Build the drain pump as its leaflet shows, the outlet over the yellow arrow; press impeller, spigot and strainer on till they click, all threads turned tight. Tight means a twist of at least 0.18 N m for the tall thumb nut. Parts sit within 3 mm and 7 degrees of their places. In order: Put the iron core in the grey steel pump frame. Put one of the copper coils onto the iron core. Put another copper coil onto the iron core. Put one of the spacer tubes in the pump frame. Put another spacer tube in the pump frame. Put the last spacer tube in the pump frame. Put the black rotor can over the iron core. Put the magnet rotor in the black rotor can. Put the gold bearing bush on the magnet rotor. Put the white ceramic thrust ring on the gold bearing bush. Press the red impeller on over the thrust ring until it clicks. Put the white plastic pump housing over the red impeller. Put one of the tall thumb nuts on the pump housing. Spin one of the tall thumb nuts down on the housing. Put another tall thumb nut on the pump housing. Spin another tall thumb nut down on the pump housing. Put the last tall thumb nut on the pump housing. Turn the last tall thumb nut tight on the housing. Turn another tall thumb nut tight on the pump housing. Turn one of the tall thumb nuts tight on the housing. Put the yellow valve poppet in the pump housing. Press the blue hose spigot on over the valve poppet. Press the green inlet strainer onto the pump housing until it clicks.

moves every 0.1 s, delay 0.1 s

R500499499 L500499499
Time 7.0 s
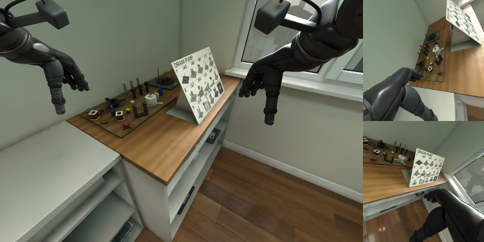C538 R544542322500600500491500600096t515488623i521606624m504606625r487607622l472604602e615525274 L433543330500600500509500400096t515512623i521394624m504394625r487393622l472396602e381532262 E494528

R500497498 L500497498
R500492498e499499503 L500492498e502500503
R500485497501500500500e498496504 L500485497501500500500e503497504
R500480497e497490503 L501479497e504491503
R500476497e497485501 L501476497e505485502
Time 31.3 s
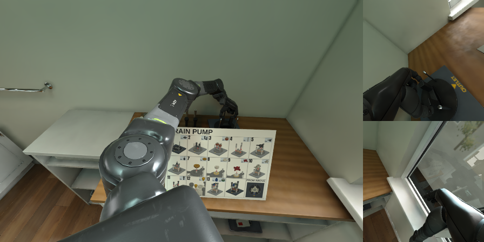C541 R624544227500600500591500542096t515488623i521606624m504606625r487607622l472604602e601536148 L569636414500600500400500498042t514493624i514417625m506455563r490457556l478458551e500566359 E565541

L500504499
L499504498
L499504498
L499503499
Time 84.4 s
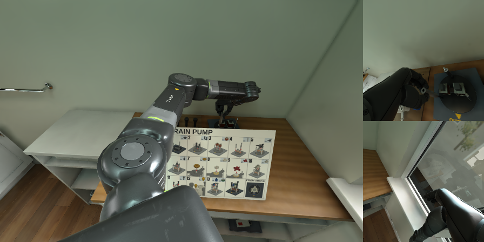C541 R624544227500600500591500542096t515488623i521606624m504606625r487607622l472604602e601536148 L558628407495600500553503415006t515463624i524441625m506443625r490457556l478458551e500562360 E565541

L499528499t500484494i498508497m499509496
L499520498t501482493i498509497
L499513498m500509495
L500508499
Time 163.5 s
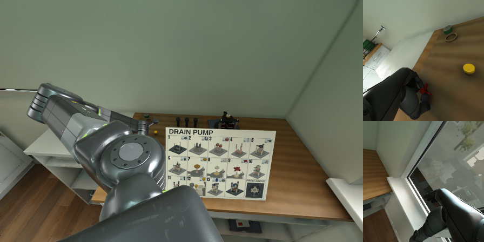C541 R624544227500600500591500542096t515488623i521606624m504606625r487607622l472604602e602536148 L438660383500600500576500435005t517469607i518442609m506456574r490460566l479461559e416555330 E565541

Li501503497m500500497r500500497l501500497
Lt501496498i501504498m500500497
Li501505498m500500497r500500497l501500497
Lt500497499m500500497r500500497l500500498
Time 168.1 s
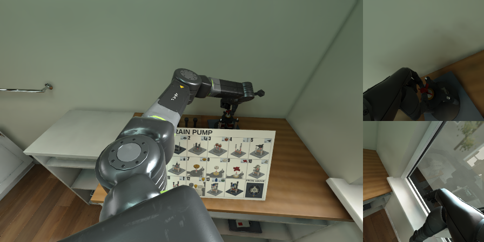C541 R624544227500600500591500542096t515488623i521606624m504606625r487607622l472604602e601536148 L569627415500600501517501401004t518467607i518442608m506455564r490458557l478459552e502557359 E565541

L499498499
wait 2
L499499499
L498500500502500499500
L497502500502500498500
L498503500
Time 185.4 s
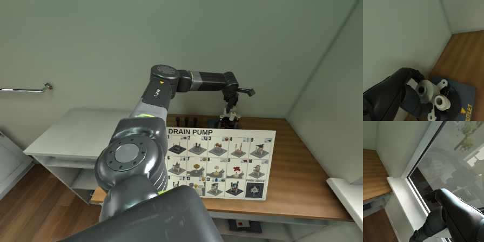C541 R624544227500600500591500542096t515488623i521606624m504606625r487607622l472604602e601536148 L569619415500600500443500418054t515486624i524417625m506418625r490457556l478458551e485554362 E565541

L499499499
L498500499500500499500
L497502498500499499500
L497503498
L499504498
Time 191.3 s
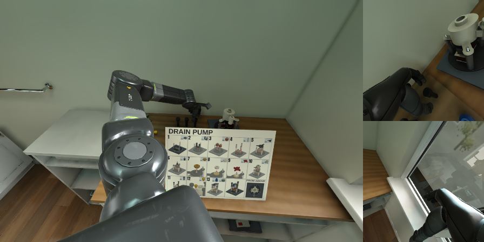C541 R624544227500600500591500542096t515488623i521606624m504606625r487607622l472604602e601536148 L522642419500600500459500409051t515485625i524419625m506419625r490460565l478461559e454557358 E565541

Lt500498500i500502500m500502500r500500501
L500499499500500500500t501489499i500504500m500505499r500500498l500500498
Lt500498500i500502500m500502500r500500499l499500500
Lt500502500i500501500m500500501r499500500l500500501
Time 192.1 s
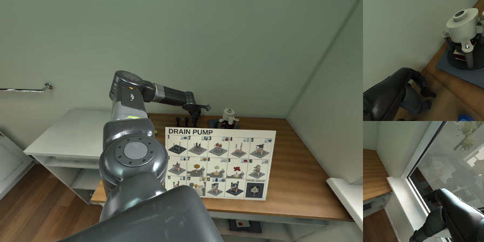C541 R624544227500600500591500542096t515488623i521606624m504606625r487607622l472604602e601536148 L522643420500600500459500409034t515477624i524429626m506429625r490460566l479461560e454558358 E565541

Lt500496500i500505500m500505500
Li500506500m500505500
Lt500496500i500506500m500505500
Lt500496500i500506500m500505500
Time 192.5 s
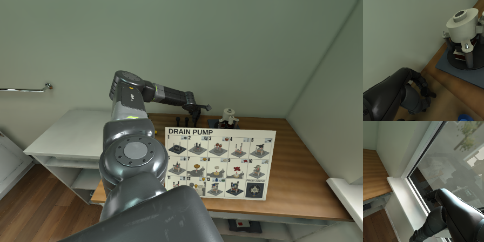C541 R624544227500600500591500542096t515488623i521606624m504606625r487607622l472604602e601536148 L522643420500600500459500409023t515473624i524435626m506435625r490460566l478461560e454558358 E565541

Lt500501500i500501500m500505500
Lt500501500m500503500
Lt500494499i499504499m500502499
Lt501487497i499507498m500502498r500500497l501500498
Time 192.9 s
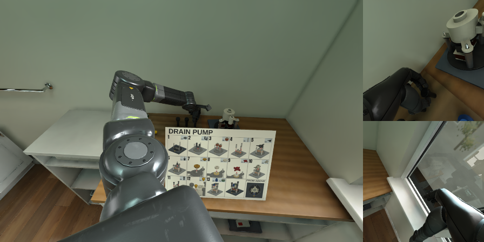C541 R624544227500600500591500542096t515488623i521606624m504606625r487607622l472604602e601536148 L522643420500600500459500409022t515475625i524437626m506438626r490460566l478461560e454558358 E565541

Lt501490498i500505499m500501499
Lt501490498i500505499m500503499r500500497l501500497
Li499506498m500504498r500500497l501500497
Lr500500497
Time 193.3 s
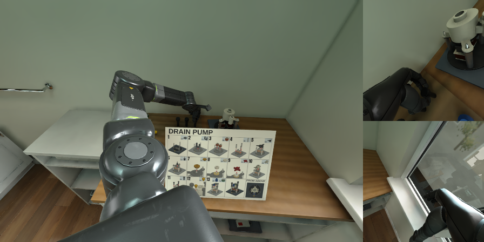C541 R624544227500600500591500542096t515488623i521606624m504606625r487607622l472604602e601536148 L522643420500600500459500409019t515472624i524438626m506438625r490460563l479461557e454558358 E565541

L500489499t501490497r500500497l500500498
L501472499r500500497l500500498
L508459496500497500500t501489497l500500498
L521456491500491500500i499507498r500499498l500499498
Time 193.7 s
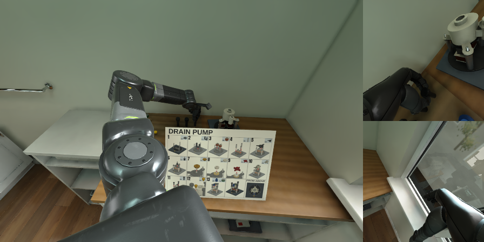C541 R624544227500600500591500542096t515488623i521606624m504606625r487607622l472604602e601536148 L522637419500600500460500408019t515472624i524438626m506438625r491460559l479461554e451556357 E565541

L535460486500485500500t501488497
Re500500501 L544465484500482500500t501487497i499508498m500505499r499499498l500499499e531496510
L548468483500481500500t502487497r499499499l500499499
L548468484500480501500m499505498
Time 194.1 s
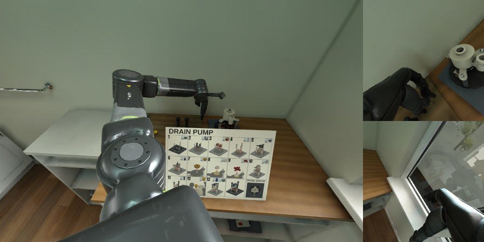C541 R624544227500600500591500542096t515488623i521606624m504606625r487607622l472604602e601536148 L536622415500600500479500402019t515472624i524438626m507438625r490459557l479460552e461555360 E565541

L546470483499480501500r500498499l500499499
L543471484500481500500
L534482486500485500500
L521499491500491500500
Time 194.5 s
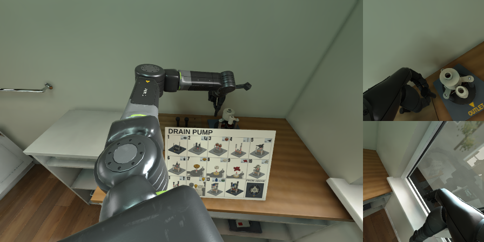C541 R624544227500600500591500542096t515488623i521606624m504606625r487607622l472604602e601536148 L553611409500600500505500400018t515472624i524438626m506438625r490458556l478459551e480552362 E565541

L508510495
hold
hold
L499499499
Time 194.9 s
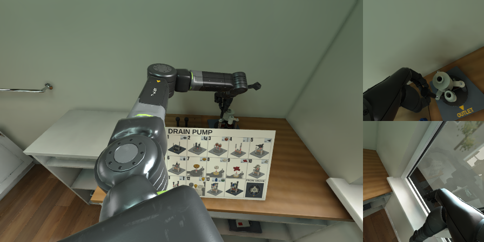C541 R624544227500600500591500542096t515488623i521606624m504606625r487607622l472604602e601536148 L557613407500600500510500401018t515472624i524438626m506438625r490457556l478459551e483553362 E565541

hold
L500499499
L500500499501500499500
L500502499
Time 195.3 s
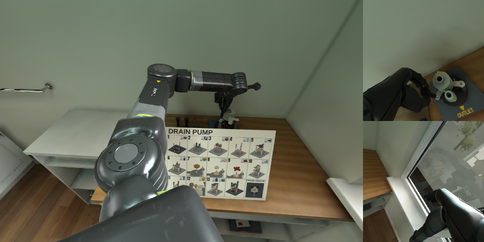C541 R624544227500600500591500542096t515488623i521606624m504606625r487607622l472604602e601536148 L557614407500600500510500401018t515472624i524438626m506438625r490457556l478459551e483553362 E565541

L499504499
L499504499500500499500
L499504499
L499504499i498509497
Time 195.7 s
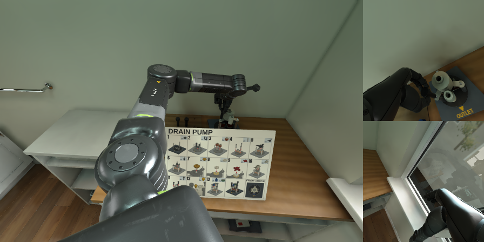C541 R624544227500600500591500542096t515488623i521606624m504606625r487607622l472604602e601536148 L557616407502600500510500401018t515472624i524438626m506438625r490457556l478459551e483554362 E565541

L499504499
L500503498
L500503498
L500503499
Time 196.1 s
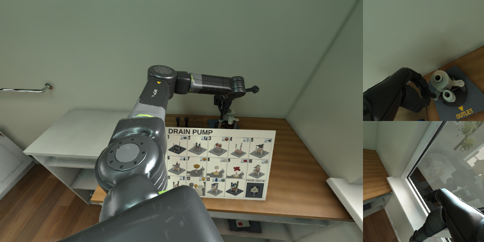C541 R624544227500600500591500542096t515488623i521606624m504606625r487607622l472604602e601536148 L557618407502600500510500401018t515472624i524438626m506439625r490457556l478459551e483555362 E565541

L499502499
L499498499
hold
hold
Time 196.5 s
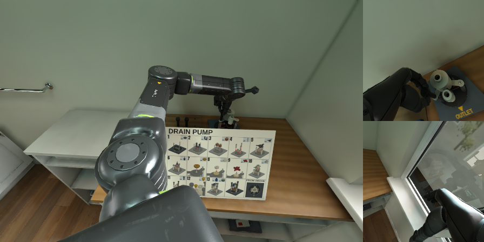C541 R624544227500600500591500542096t515488623i521606624m504606625r487607622l472604602e601536148 L557618408502600500510500401018t515472624i524438626m506439625r490457556l478459551e483555363 E565541

hold
Lm501503499
hold
Lt501490497i499507498m500503499
Lt500497499i499502499m499501499
Lt500501500i500499500m499500500
Lt500501500i500499500m500499500
Lt500501500i500498500m500498500
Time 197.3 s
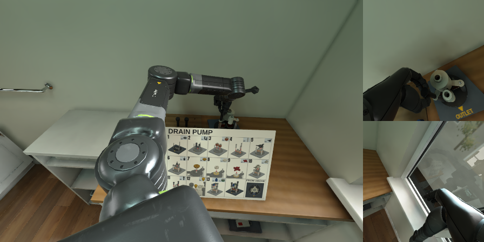C541 R624544227500600500591500542096t515488623i521606624m504606625r487607622l472604602e601536148 L557618408502600500510500401022t515474624i524437626m506438625r490457556l478459551e483555362 E565541

Lt500502500i500497500m500497500
Lt500505500i500493500m500494500r500501501l500501501
Lt500510500i500488500m500488500r500501504l501502503
Lt500514500i500485500m500484500l501502505
Lt500513500i500486500m500485500r500501507l500501503
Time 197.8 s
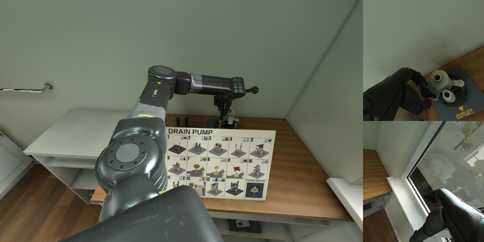C541 R624544227500600500591500542096t515488623i521606624m504606625r487607622l472604602e601536148 L557618408502600500510500401043t515483624i524425626m506425625r490459559l479461554e483555362 E565541

Lt500508500l500500502
Lt500503500r500501505l500500502
Lr500500502
hold
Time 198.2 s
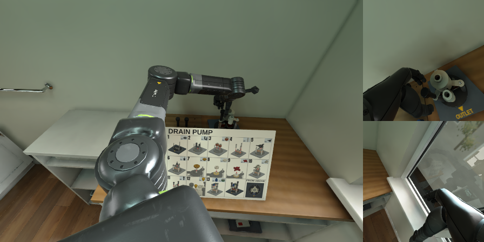C541 R624544227500600500591500542096t515488623i521606624m504606625r487607622l472604602e601536148 L557618407502600500510500401060t515491624i524416626m506416625r490460565l478461557e483555362 E565541

L500499500r500500501l500500502
L505500508500500501500
L508501515500500502500
L502500515l501500501
L492499510
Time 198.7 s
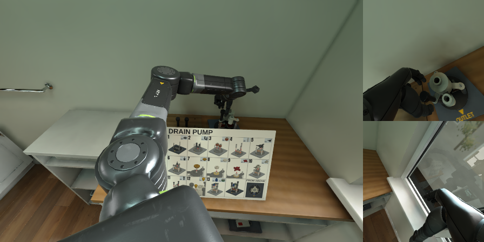C541 R624544227500600500591500542096t515488623i521606624m504606625r487607622l472604602e601536148 L559619412500600500510500401060t515491624i524416626m506416625r490460566l478461559e487555362 E565541

L484498507
L481498507
L484499513t496495500
L491499518t495491500
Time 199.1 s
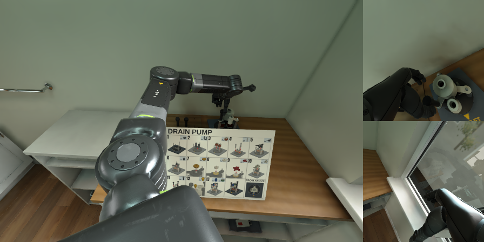C541 R624544227500600500591500542096t515488623i521606624m504606625r487607622l472604602e600536148 L554619415500600500510500401068t518499624i524416626m506416625r490460566l479461559e483556363 E565541

L501499520t497486500
L511499516t502485500
L517499505t505489500
L519499494t506495500
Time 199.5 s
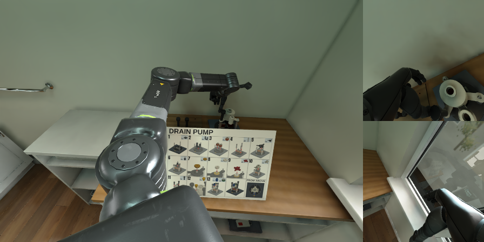C541 R624544227500600500591500542096t515488623i521606624m504606625r487607622l472604602e601536148 L556619421500600500510500401055t511486624i524416626m506416625r490460566l479461559e489556362 E565541

L513498485t505500501
L506498479t505505501
L495498479t502509501
L488499483t498513501
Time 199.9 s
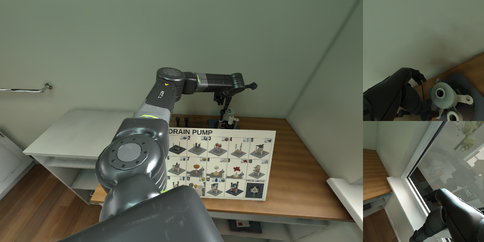C541 R624544227500600500591500542096t515488623i521606624m504606625r487607622l472604602e600536147 L559619417500600500510500401047t519478624i524416626m506416625r490460566l479461559e489556362 E565541

L482499493t494513500
L480499503t491510500e486497501
L484500512t489505499e492496500
L490500518t488497500
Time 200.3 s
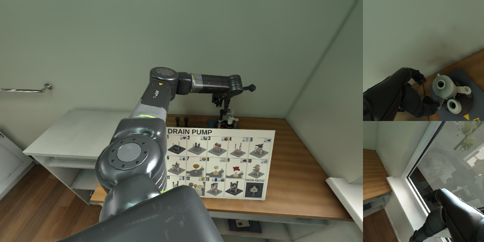C541 R624544227500600500591500542096t515488623i521606624m504606625r487607622l472604602e600536148 L554619415500600500510500401069t521500624i524416626m506416625r490460566l479461559e483555363 E565541

L500500519t491491500
L509500517t497488500
L517500506t502489500
L518499496t507490501
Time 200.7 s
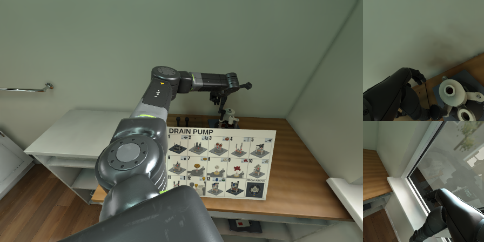C541 R624544227500600500591500542096t515488623i521606624m504606625r487607622l472604602e601536148 L555619421500600500510500401065t505497623i524416626m506416625r490460566l479461559e487555363 E565541

L515498485t510495501
L509499479t512501501
L500499477t512509502
L492500480t508518502
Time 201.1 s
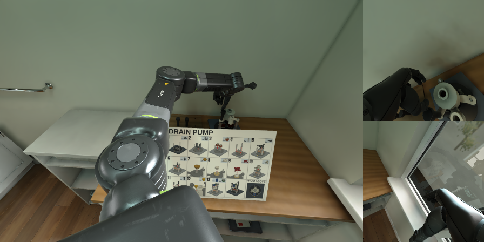C541 R624544227500600500591500542096t515488623i521606624m504606625r487607622l472604602e601536147 L559618417500600500510500401041t515472622i524416626m506416625r490460566l479461559e488555361 E565541

L485501488t502524502
L480502498t494526501
L482501509t493519500
L489501517t491510499
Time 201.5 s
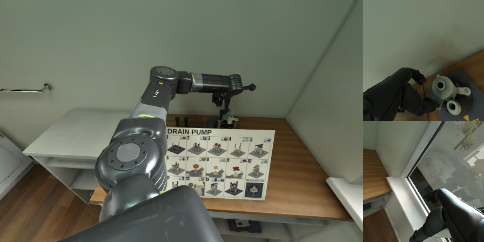C541 R624544227500600500591500542096t515488623i521606624m504606625r487607622l472604602e600536148 L554619415500600500510500401067t527498624i524416626m506416625r490460566l479461559e482555363 E565541

L499500519t490500500
L506500517t489491501
L510500511t488483501
L510500505t487478501
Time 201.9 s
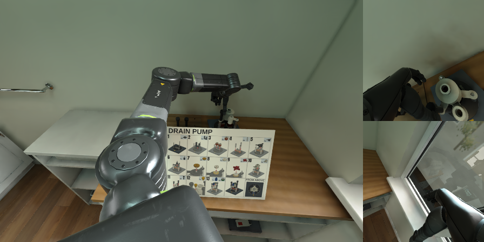C541 R624544227500600500591500542096t515488623i521606624m504606625r487607622l472604602e601536149 L556619419500600499510499400081t522512622i524416626m506416625r490460566l479461559e487556363 E565541

L505501496t486477499
L499501487t487482498
L491500484t490485498e488496501
L484500486t490491499
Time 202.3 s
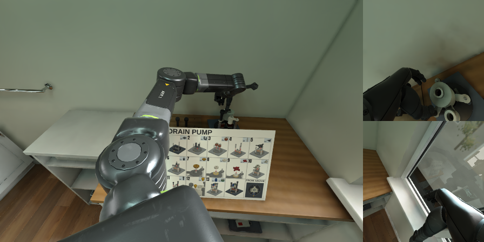C541 R624544227500600500591500542096t515488623i521606624m504606625r487607622l472604602e600536148 L560619417500600500510500401059t516490623i524416626m506416625r490460566l479461559e489556362 E565541

L479500494
L476500503t486501500
L478501513t482502500
L482501519t479499499
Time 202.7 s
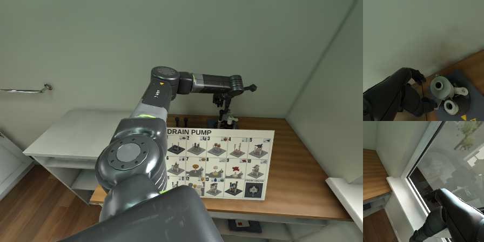C541 R623545227500600500591500542096t515488623i521606624m504606625r487607622l472604602e599536148 L556619414501600500510500401060t523491624i524416626m506416625r490460566l479461559e483556363 E565541

L491501522t479490498
L501502521t485481498
L515502508t502492500
L518500496t511502502
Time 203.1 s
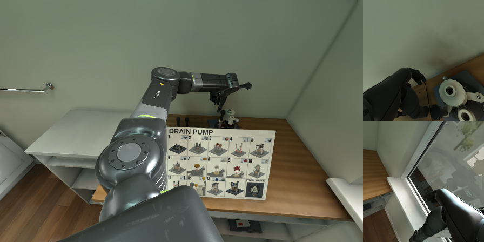C541 R624544227500600500591500542096t515488623i521606624m504606625r487607622l472604602e601536148 L555619421500600500511500401056t501488622i524416626m506416625r490460566l479461559e487556363 E565541

L512498485t513505502
L506497479t512507502
L498498477t512514501
L491500479t508522501
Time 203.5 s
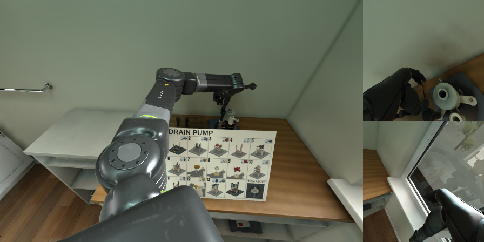C541 R624544226500600500591500542096t515488623i521606624m504606625r487607622l472604602e601536147 L559619417500600500510500401041t515472623i524416626m506416625r490460566l479461559e488556361 E565541

L485501487t501528501
L480501498t494526500
L483500510t493515499
L490500518t492505499
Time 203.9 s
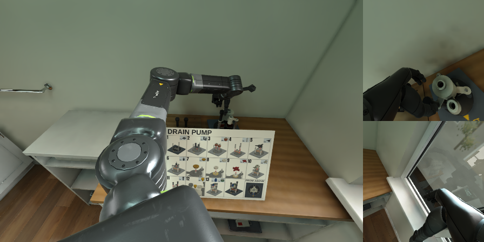C541 R624544227500600500591500542096t515488623i521606624m504606625r487607622l472604602e600536148 L554619415500600500510500401071t522502624i524416626m506416625r490460566l479461559e482556363 E565541

L501500523t492498500e514498500
L507500525t492490501
L507499520t500484501
Lt508485501
